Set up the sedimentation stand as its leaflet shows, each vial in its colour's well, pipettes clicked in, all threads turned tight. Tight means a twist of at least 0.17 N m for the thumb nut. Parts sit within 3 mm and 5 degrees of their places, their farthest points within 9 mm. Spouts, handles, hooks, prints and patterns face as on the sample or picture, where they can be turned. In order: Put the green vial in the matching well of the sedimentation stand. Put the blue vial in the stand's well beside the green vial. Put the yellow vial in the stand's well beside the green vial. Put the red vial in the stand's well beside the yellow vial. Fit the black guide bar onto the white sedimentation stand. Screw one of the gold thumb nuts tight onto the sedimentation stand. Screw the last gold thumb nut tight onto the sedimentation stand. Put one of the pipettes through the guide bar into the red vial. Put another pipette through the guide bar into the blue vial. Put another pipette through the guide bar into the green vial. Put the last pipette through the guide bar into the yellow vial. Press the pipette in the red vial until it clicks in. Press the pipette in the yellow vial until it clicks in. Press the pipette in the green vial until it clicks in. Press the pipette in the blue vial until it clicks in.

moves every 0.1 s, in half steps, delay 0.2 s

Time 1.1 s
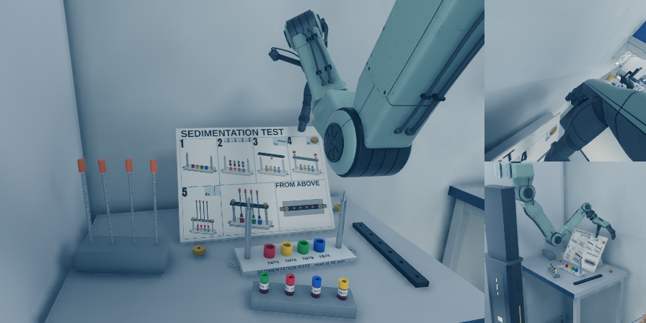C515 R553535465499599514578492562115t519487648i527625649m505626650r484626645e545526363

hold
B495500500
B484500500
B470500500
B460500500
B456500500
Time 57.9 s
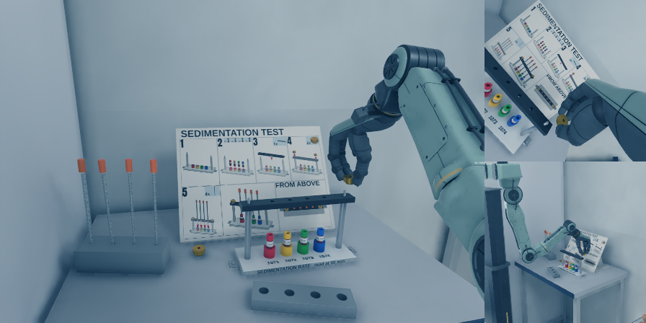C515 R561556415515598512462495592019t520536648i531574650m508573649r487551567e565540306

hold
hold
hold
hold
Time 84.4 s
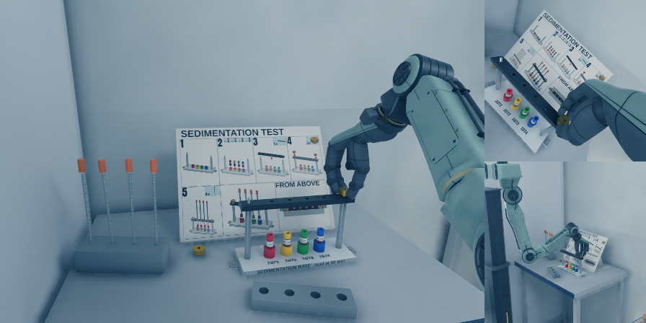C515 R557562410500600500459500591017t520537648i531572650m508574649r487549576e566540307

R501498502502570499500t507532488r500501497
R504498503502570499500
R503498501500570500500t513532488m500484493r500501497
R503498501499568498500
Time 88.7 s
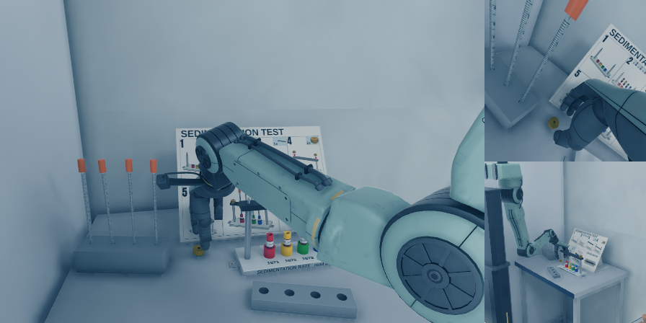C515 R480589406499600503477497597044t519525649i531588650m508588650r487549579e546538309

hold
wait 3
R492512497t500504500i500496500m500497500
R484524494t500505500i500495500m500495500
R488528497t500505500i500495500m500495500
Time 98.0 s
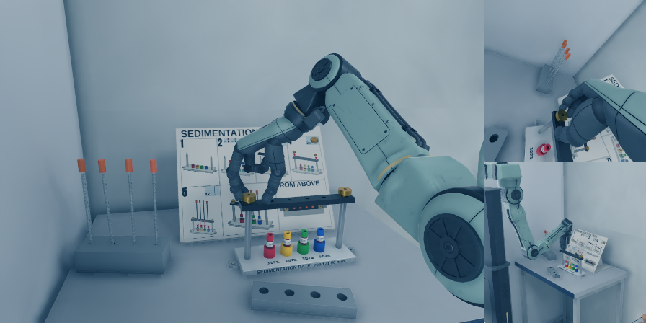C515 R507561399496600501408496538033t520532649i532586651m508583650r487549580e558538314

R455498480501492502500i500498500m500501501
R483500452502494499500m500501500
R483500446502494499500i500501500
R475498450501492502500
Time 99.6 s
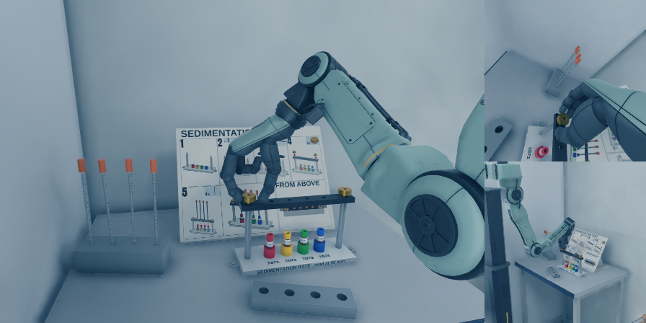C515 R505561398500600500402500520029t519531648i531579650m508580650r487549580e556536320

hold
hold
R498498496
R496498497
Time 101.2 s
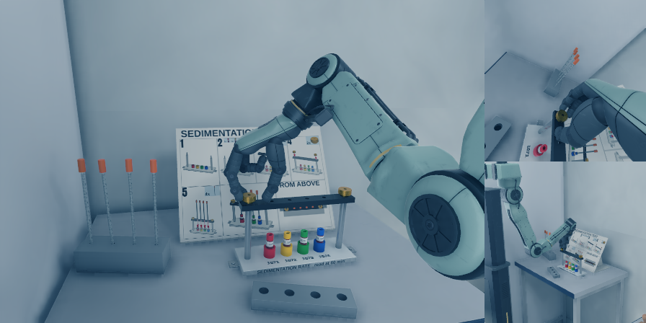C515 R508561402496600501402496519033t519532648i532587651m508580649r487549580e557536321

R458496469i500499500m500503501
R490498447
R491500444
R479502448t505504500
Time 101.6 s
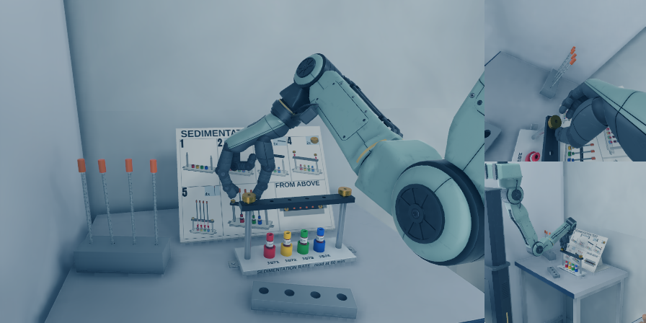C515 R502561401497600501402497519031t516530649i531580650m508580650r487549580e555535324

R511500454t505507500
R551500468
R540500514t500501500
R511500559t499499500
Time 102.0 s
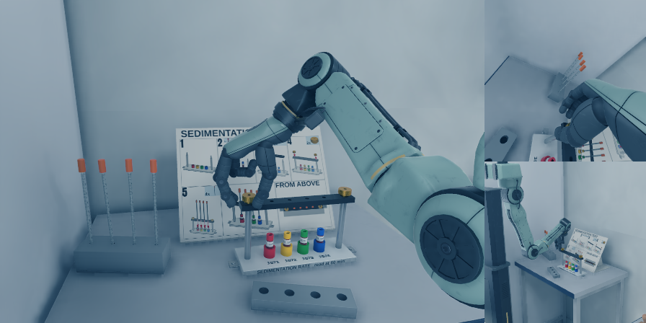C515 R504561391497600501402497519029t520532649i531580650m508580650r487549580e556538314

R515500582
R526502576m499493498
R489500546
R448498508i499493499
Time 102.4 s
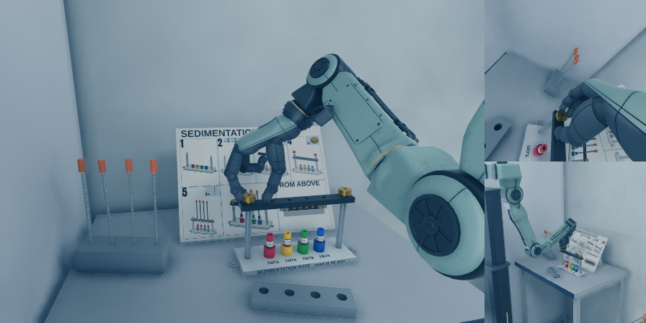C515 R508561402496600500402496519033t520532649i532587651m508581650r487549580e557536320

R459498471i500498500m500501500
R491500449i499500500
R491500444i500501500
R479500448t505504500
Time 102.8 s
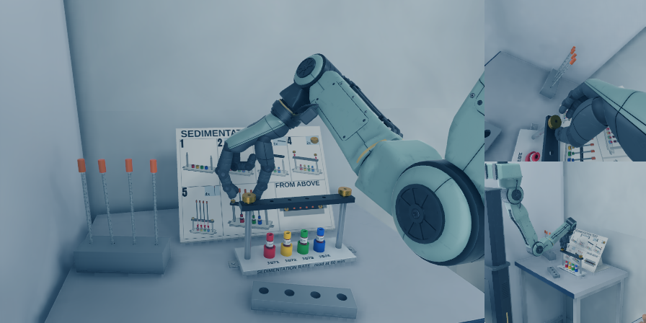C515 R502561403497600500402497519029t519531649i531580650m508580650r487549580e555535324

R511500454t505507499
R550502469t502504499
R539500512t500501500
R513500558t499499500
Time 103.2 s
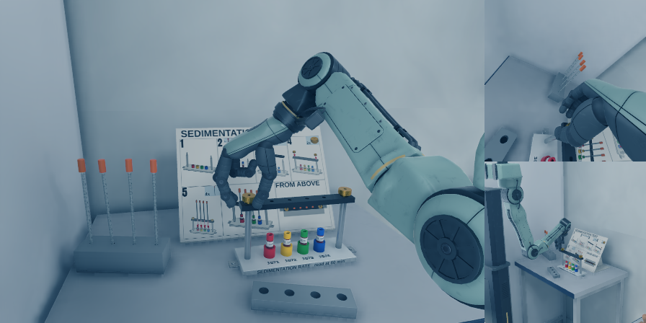C515 R504561391497600501402497519029t520532649i531581650m508581650r487549580e556538314

R515500582m499497499
R524502577m499492498
R489500546i498494499
R448498508i499493499m500499500
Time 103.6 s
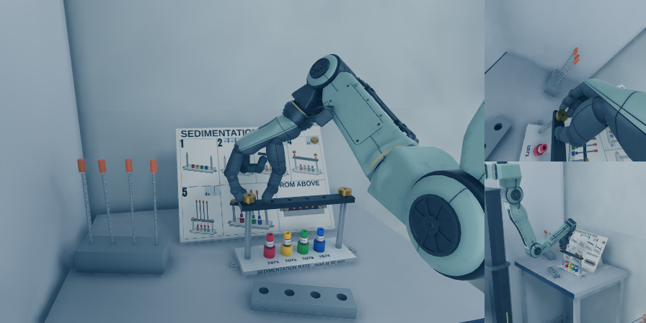C515 R508561402496600500402496519033t520532649i532587651m508582650r487549580e557536320

R459498471i500498500m500501500
R491500449
R491500444i500501500
R479500448
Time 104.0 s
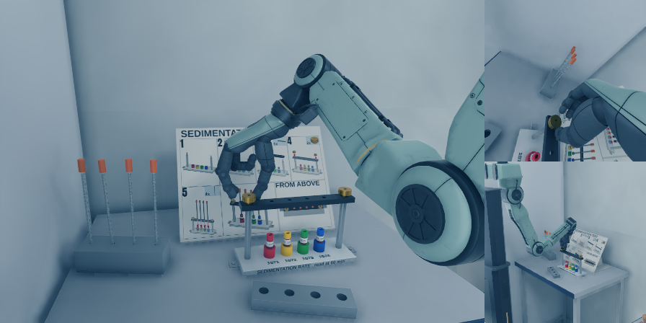C515 R502561402497600501402497519031t517530649i531580650m508580650r487549580e555535324

R511500454t505507500
R549502467t502504500
R539500512t500501500
R513500558t499499500
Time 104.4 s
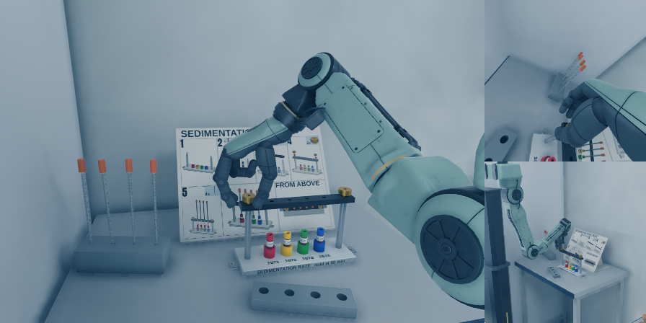C515 R504561391497600501402497519029t520532649i531581650m508581650r487549580e556538314

R515500582
R524502577m499492498
R489500546i499494499
R448498508i499493499m500499500
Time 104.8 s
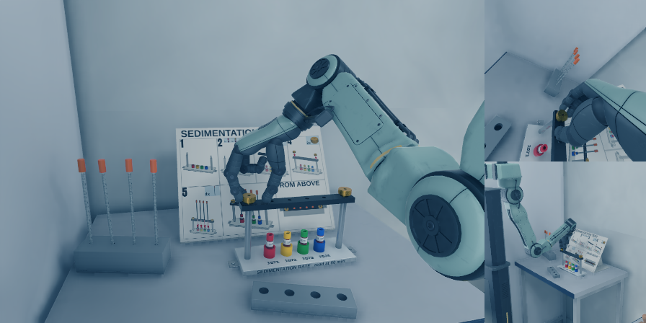C515 R508561402496600500402496519033t520532649i532587651m508582650r487549580e557536320

R460498473i500498500
R492500451i500501500m500501500
R489502445i500501500m500501500
R478500446
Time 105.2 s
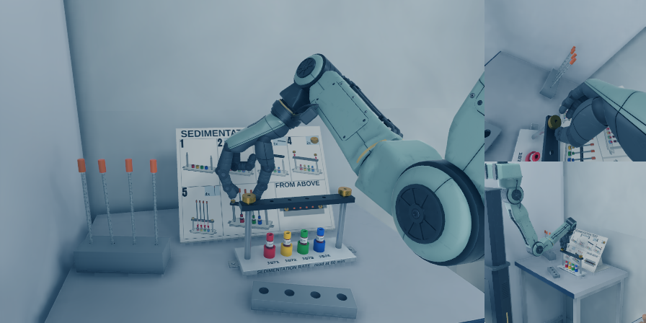C515 R502561403497600500402497519029t519531649i531579650m508580650r487549580e555535324

R512500452t505507499
R551502468
R538500515t500501500
R511500559
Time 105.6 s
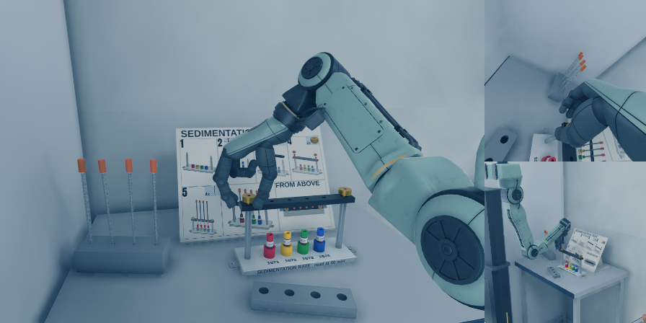C515 R504561391497600501402497519029t520532649i531580650m508580650r487549580e556538314

R515500582
R529502573m499493498
R502500519500500496500
R472498465498500492500i499492499m500499500
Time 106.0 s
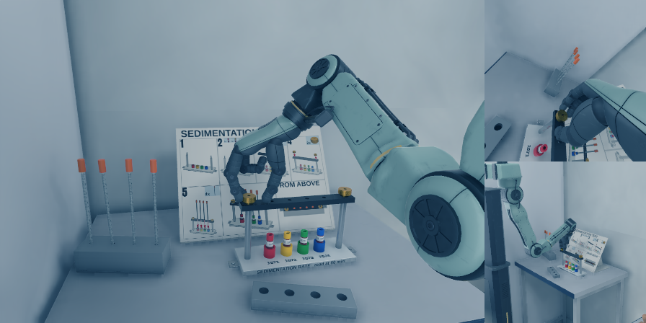C515 R508561401496600500402496519033t520532649i532587651m508582650r487549580e557536320

R471498459t501500500i500494499
R486500480i500493499
Ri500499500
R503502505500500500500i500502500
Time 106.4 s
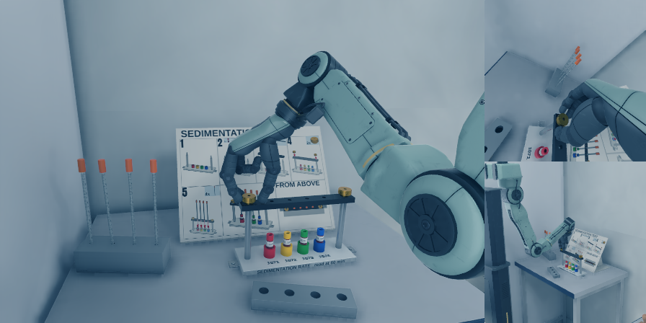C515 R505561398500600500402500519028t519532649i531579650m508580650r487549580e556536321

R502500504t500502500i500499500m500499500
R497498495t500506500i500496500m500496500
R493500490m500496500
Rt500505500i500496500m500496500
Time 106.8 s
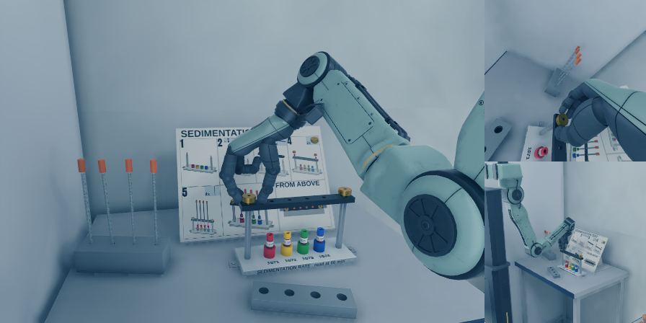C515 R505562399500600500402500519028t520532649i531579650m508580650r487549580e555536320

R499500503t500500499i500496500m500501500
Ri500496500m500501500
Ri500495500
Rt500506499i500499499m500498499
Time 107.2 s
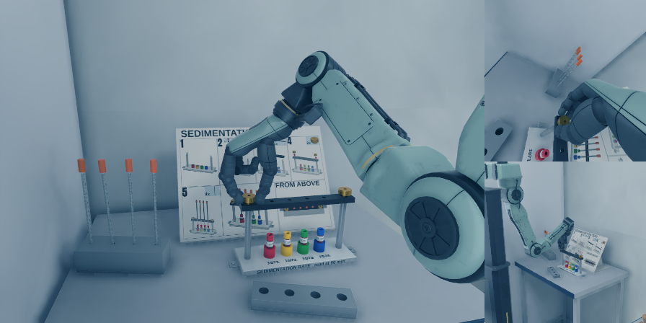C515 R504561397500600500402500519021t520534649i531573650m508577650r487549580e555536320

R500500500500506500500t501517496i499494498m500493498r500500497
R500500500500534500500t502528492i498490496m499488496r500500496
R498500501500564500500t503532489i497487495m499487495
R498500501500576500500t503533487i497486494m499486493r500500497
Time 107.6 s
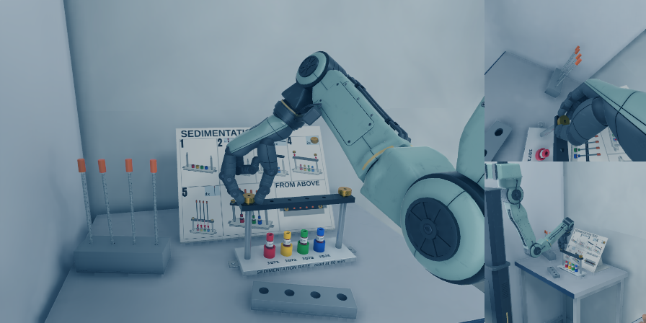C515 R504562398500600500403500524018t520536649i531571650m508575649r487549578e555536319

R498500501502576499500t503533487i497484494m499484493r500500497
R499500503502574499500r500500497
R501498502502570499500r500501497
R503498501501554502500r500501497
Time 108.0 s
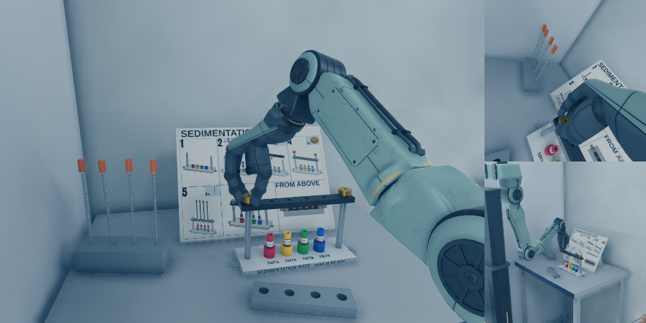C515 R504562397500600499431501573015t521538648i531570649m507575649r487549574e556540308

R503500501501526502500
Rt502532487r500501497
R503498501
R503498501499500498500
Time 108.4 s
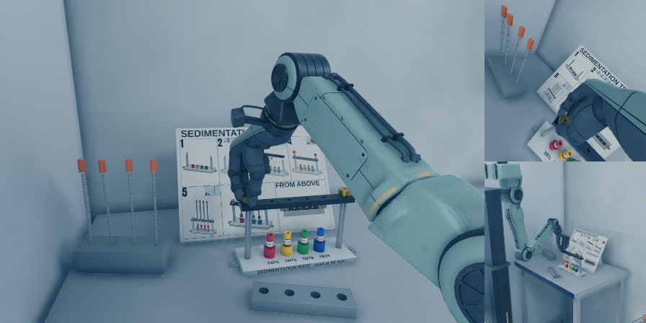C515 R504562398499600500457500590015t521538648i531570649m507576649r487550571e556541302

Rm500483493r500501499
hold
R503498501500506500500
R504500503500520500500
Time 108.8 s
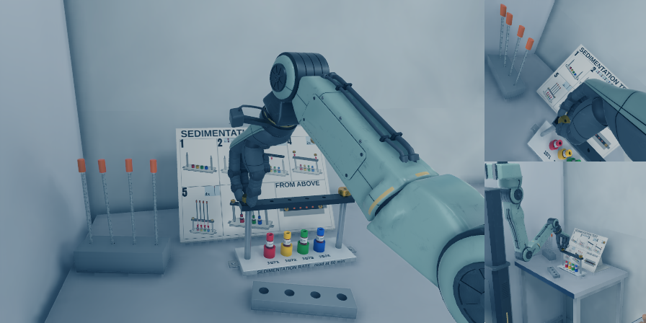C515 R504561398500600500458500591015t521539648i531570649m507576649r487551568e556541303

R505500502500538500500
R505500502500552500500
R505500502499560498500
R505500502499564498500
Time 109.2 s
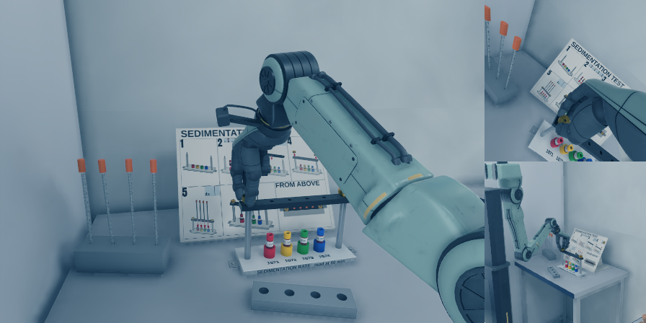C515 R504562398499600500478499598015t521539648i531570650m507576650r487551568e555541302

R504500500499552498500
R506498499499526498500t501531487
hold
hold
